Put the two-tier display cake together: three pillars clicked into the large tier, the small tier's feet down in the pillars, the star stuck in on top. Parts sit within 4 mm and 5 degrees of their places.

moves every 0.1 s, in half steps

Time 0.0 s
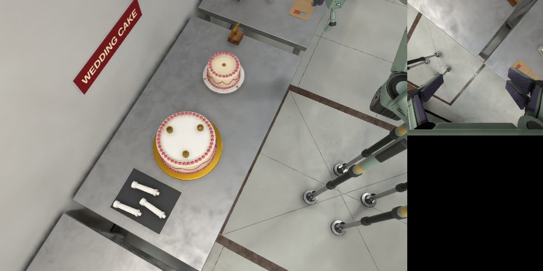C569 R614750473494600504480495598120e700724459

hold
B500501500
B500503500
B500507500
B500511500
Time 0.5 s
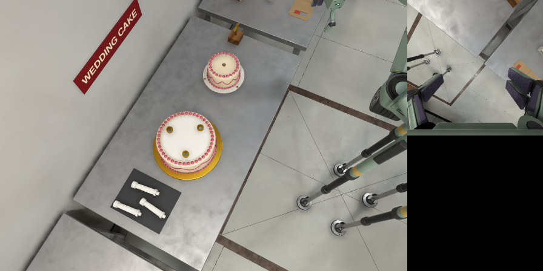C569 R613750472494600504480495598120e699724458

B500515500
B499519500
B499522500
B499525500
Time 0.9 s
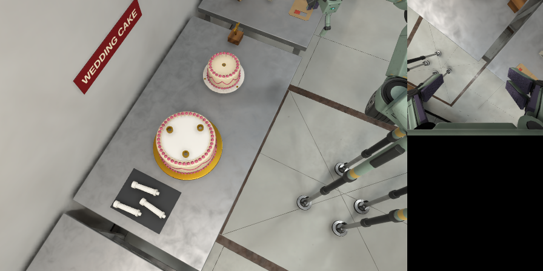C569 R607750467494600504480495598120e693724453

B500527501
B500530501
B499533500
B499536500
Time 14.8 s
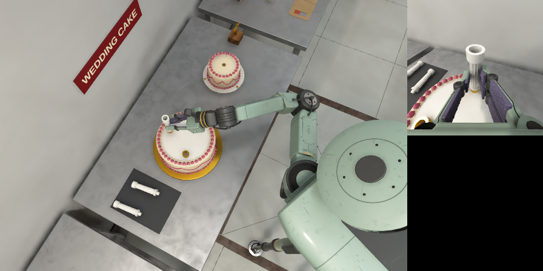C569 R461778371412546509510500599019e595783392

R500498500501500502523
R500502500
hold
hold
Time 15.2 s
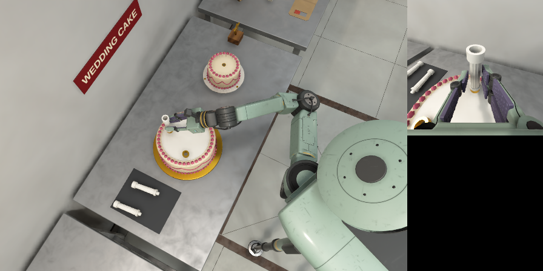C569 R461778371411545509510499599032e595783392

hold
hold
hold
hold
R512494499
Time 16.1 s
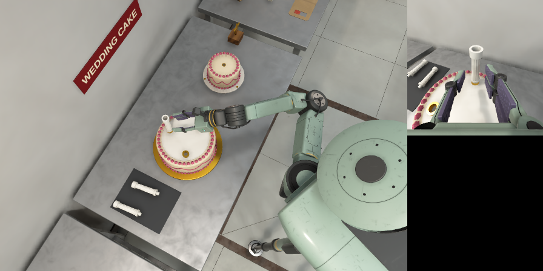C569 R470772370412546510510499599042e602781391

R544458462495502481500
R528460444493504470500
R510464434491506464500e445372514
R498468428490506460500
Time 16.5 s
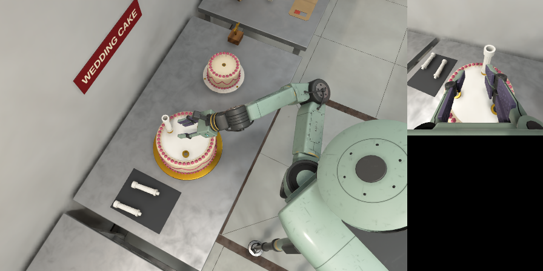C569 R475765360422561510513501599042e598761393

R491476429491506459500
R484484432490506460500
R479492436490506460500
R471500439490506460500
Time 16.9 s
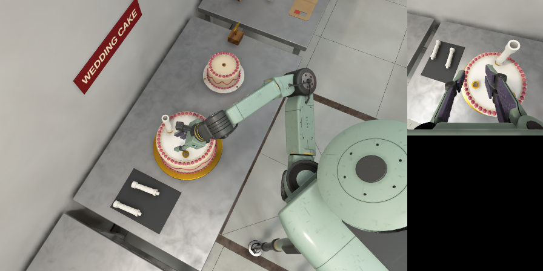C569 R472762344446584507519504598042e579738391

R465508441490506460500e377454473
R455518441491506462500e364482473
R449528443491506462500e366492466
R442540446491506462500
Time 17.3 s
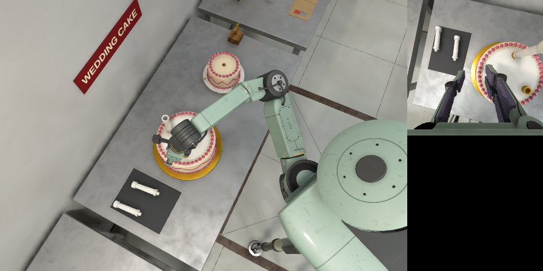C569 R463766332472596503525504597042e553732385

R436548448490506460500
R429558453491506462500
R423568455492506463500
R421574459492506466500
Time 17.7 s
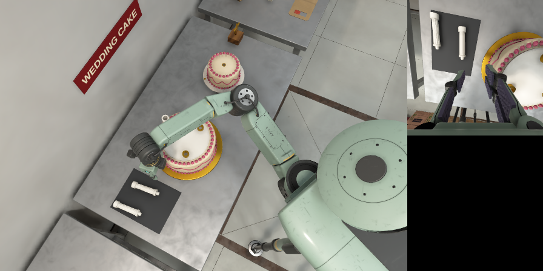C569 R448778323500600498530502595042e527733372

R421578465493506468500
R421582469493506470500
R428578475493504475500
R443564481495504481500
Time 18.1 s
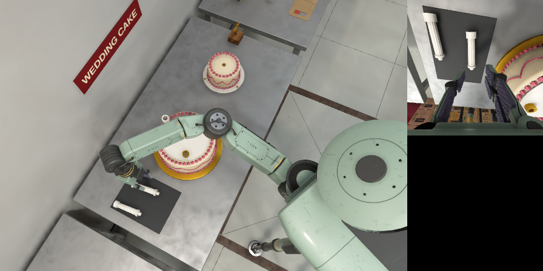C569 R433794316521597492534501594042e506744355

R460544487497502490500
R481522495
R493508500500500500500
hold
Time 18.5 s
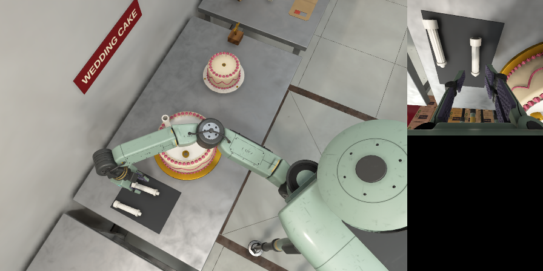C569 R429798315525596491534500594042e500748348

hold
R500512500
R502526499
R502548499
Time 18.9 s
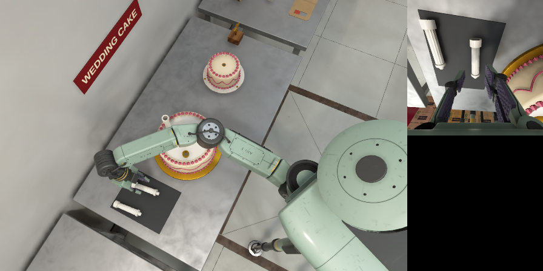C569 R429800315525597491534500594042e500749349

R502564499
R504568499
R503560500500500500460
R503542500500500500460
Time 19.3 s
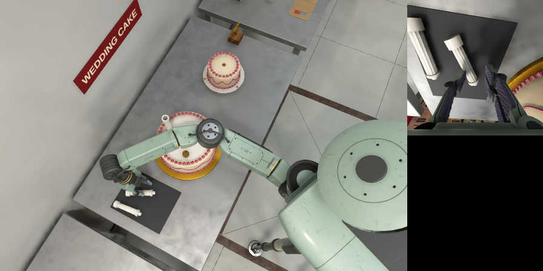C569 R429812314524597490534501594040e500755351

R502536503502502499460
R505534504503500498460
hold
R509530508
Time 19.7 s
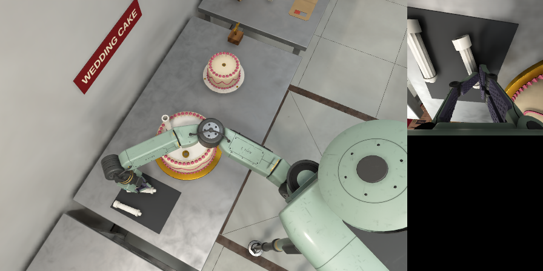C569 R430815315523597491535501594014e500756352

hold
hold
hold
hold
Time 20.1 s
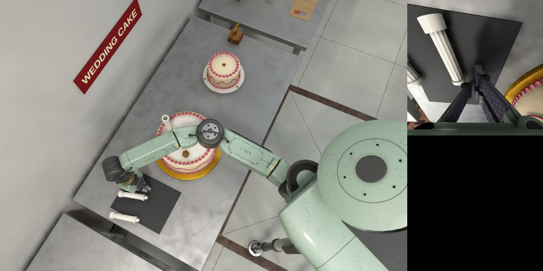C569 R430817315524597491534500594000e500757351

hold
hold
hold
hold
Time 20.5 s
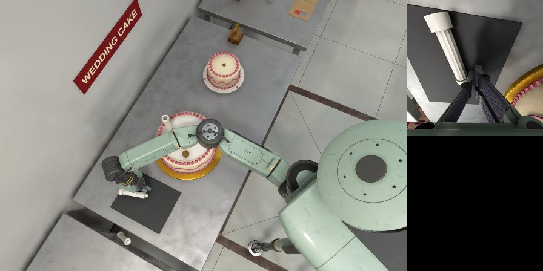C569 R430817315524597491534500594000e500757351

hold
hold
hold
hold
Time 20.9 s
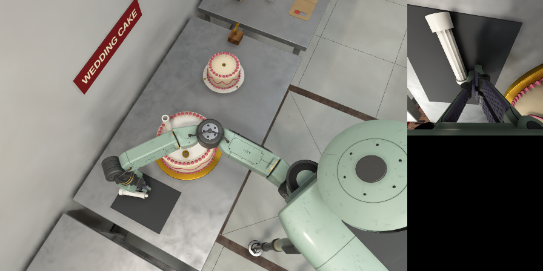C569 R430817315524597491534500594000e500757351

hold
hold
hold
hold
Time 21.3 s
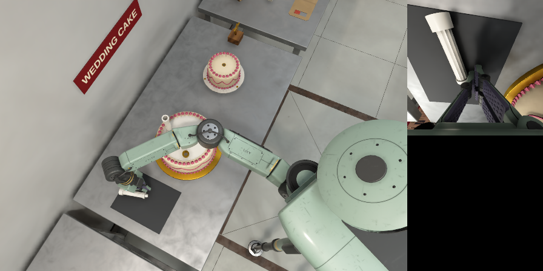C569 R430817315524597491534500594000e500757351

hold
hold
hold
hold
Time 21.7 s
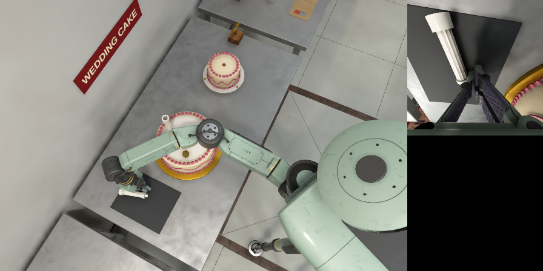C569 R430817315524597491534500594000e500757351

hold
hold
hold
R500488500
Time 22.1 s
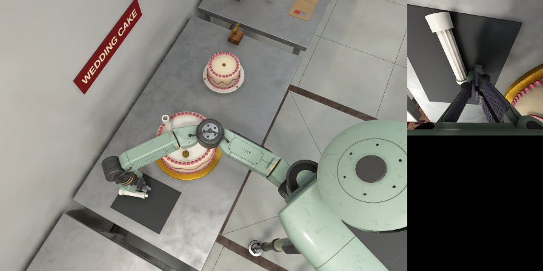C569 R430817315524597491534500594000e500757351

R499470498
R492446496500498500500
R481432492500492500540
R459430486500484500540
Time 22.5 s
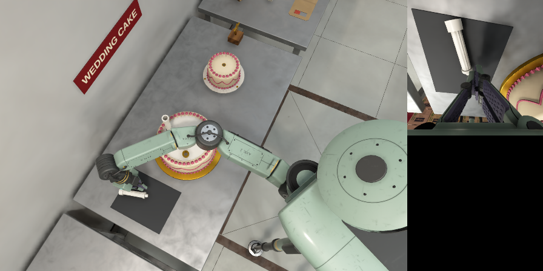C569 R427805314524597492531500595000e499753348

R441440479500476500540
R443460478500476500539
R458482481502482499500
R477496493503490500500
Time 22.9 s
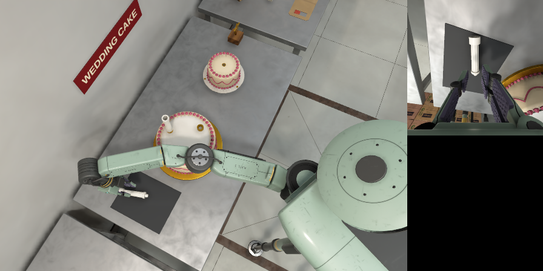C569 R417798310526596495517500599033e491750326

hold
R497502502
hold
hold
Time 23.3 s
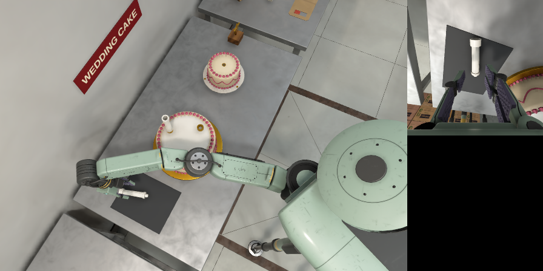C569 R416798310526597496516500599042e490751323

R502512499
R503528500
R503548500
R503562500
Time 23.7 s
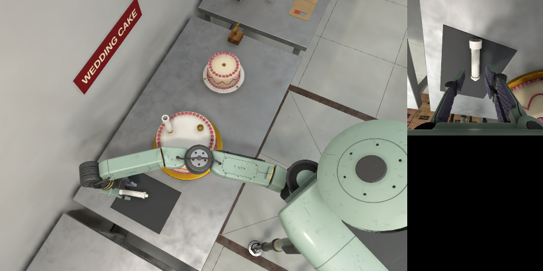C569 R417803310525597496516499599042e490753326

R502568499
R503562500497500500460
R502542499498500501460
R500526500500500500460
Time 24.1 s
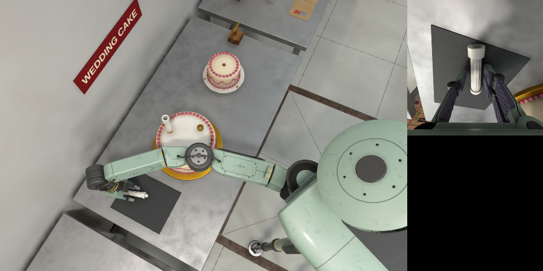C569 R417815310526597496516500599036e490758330

R500510500500500500464
hold
hold
hold
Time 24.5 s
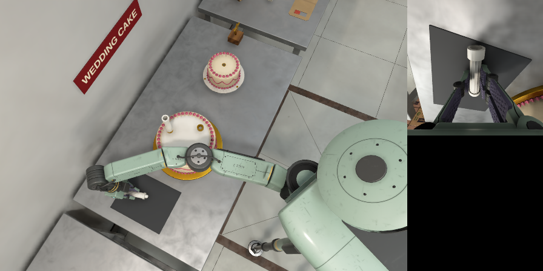C569 R417817310526597496516500599020e490759330

hold
hold
R500490500
R500476500
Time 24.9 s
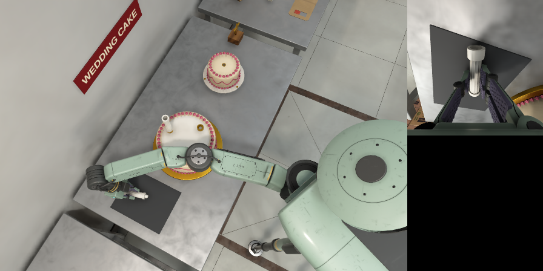C569 R417816310526597496516500599019e490759330

R502452503501500502500
R506434505501500504500
R517422515500498510500
R529418525501496517500
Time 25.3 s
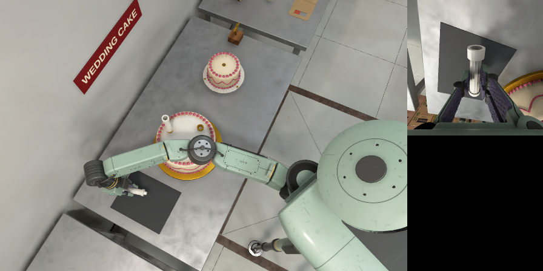C569 R420802312521598497515500599019e493752334

R544414542501496527500
R556416550500496533500
R565422556499494536500
R568428556499494538500
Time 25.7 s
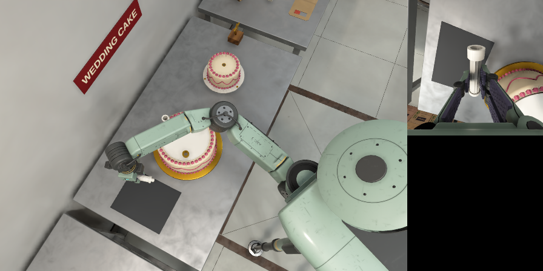C569 R431785322496600498511503599019e511739360

R568436559500494540500
R568442559500494540500e623498595
R568448559500492540500e624520587
R568456559500492540500e629528577
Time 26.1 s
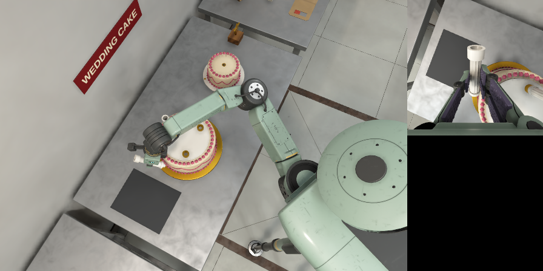C569 R445774334467594497505505600019e536737380

R566462560500494540500
R566468558500494540500
R566476558502494539500e643544542
R568482559500492540500e647558531
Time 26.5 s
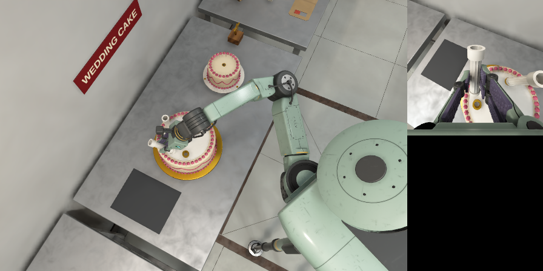C569 R459768346442581496500504600019e564744392

R568488559500492540500
R566494558500494540500
R568500559500494540500
R568504559500494540500
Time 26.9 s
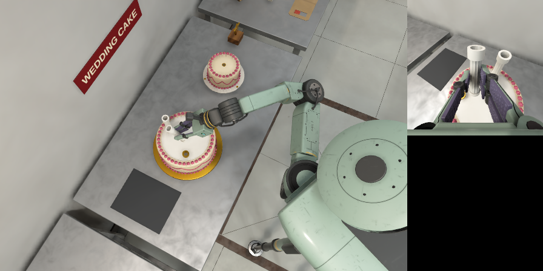C569 R473767358421561493494503600019e594764394

R568510559501494542500
R565516556502494539500
R564520554501494537500
R556520548500494533500
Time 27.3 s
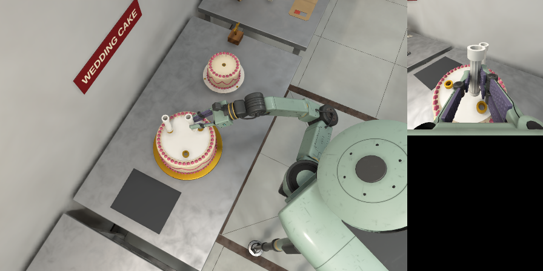C569 R486770369408537490489500599019e616795382

R543516537502496526500
R529512525503496518500
R514506512502498509500
hold
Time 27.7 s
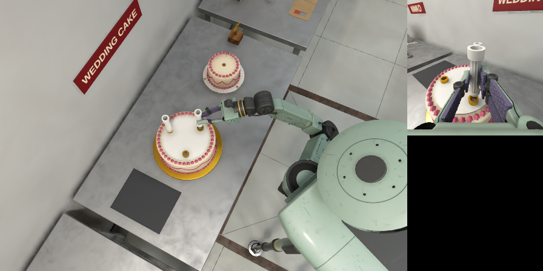C569 R491772374404526488487498599019e621811371

R500500500
hold
hold
R502508499
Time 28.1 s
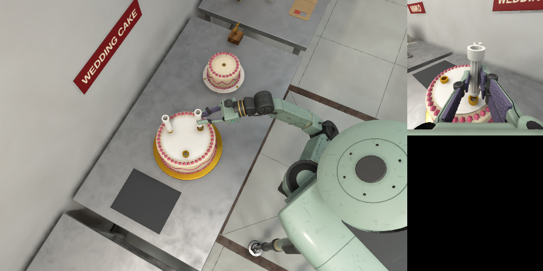C569 R491772374404526488487498599019e621811371

R500516497
R502524496
R500530497
R500530497
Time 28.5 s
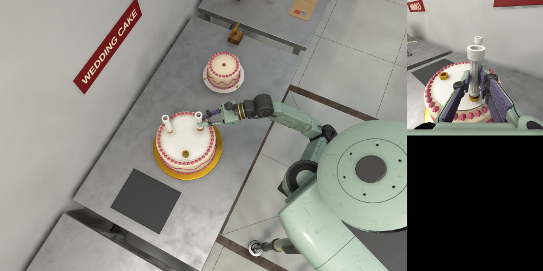C569 R492777373404526488487498599019e622814368

R500528497
R502526499
R499530498
R497534500
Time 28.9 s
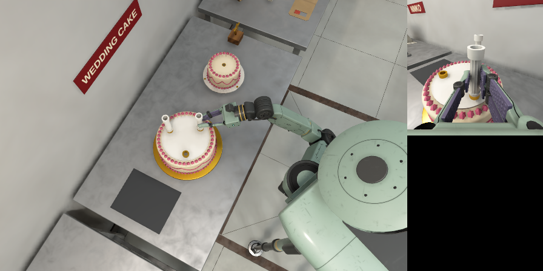C569 R492779373403523489488498599019e622818364

R499538498
R499538498
hold
hold
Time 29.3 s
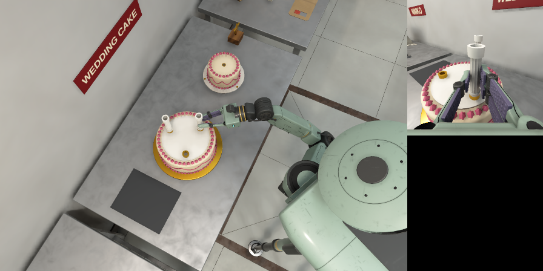C569 R492779373403521489488497599019e622821362

hold
R499520498
R499504498
R499498498
R499496498
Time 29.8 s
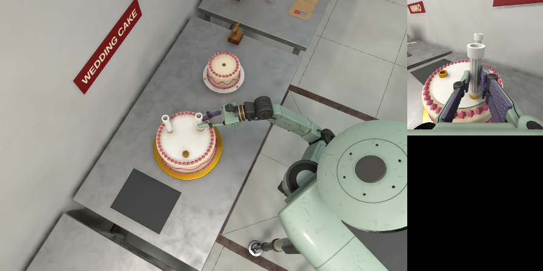C569 R492779373404524488487498599019e622818365

hold
hold
R499498498502500499523
R499500498
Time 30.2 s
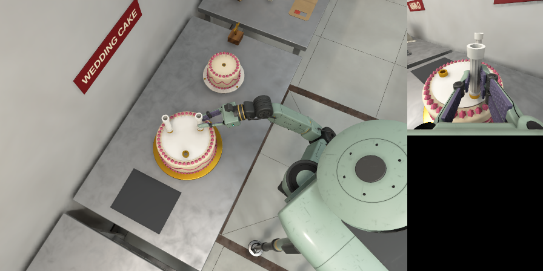C569 R492779373404526488487498599019e622817366

hold
R500504500
hold
hold
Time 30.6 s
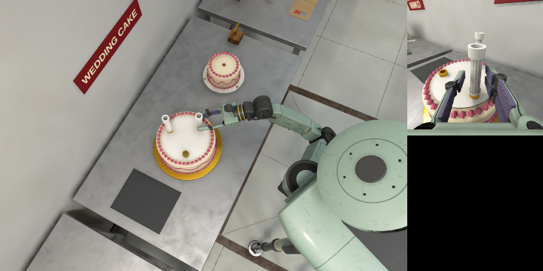C569 R492779373404526488487497599042e622817366

hold
hold
R511496502
R522492503
R541486504
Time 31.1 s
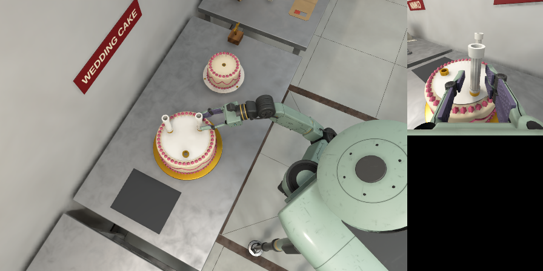C569 R495778374404526488487498599042e623817365

R553482507
R562478508
R560480507
R546484505
